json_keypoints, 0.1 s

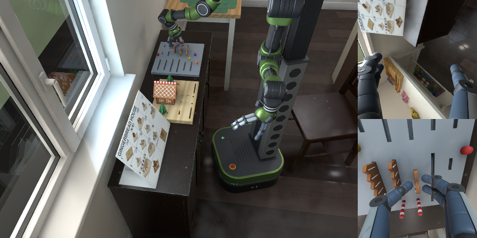R 425 -559 872, 8 -3 -100, 94 -32 9, 17, tips 0 -17 145, 12 16 147, -12 16 147. L 250 448 1091, 68 10 -73, -74 9 -67, 126, tips 0 75 145, 12 -74 147, -12 -74 147. Base. Camera 631 1220 2161, -7 -65 -76, -98 17 -5
{"right": {"points": [415.1, -555.8, 991.2, 407.5, -553.3, 870.1, 442.1, -565.0, 873.2], "thumb": [0.0, -17.3, 145.2], "index": [11.5, 16.3, 146.6], "middle": [-11.5, 16.3, 146.9]}, "left": {"points": [169.1, 436.0, 1179.1, 196.4, 453.9, 1042.4, 304.0, 441.4, 1140.4], "thumb": [0.0, 75.1, 145.5], "index": [11.5, -74.1, 146.5], "middle": [-11.5, -74.1, 146.5]}, "base": [0.0, 0.0, 0.000]}

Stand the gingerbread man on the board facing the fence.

{"right": {"points": [414.5, -555.6, 985.8, 407.1, -553.4, 864.6, 441.9, -565.1, 867.9], "thumb": [0.0, -17.5, 145.2], "index": [11.5, 16.4, 146.5], "middle": [-11.5, 16.4, 146.9]}, "left": {"points": [168.9, 436.2, 1179.0, 196.2, 454.0, 1042.3, 303.8, 441.6, 1140.4], "thumb": [0.0, 75.2, 145.4]}}
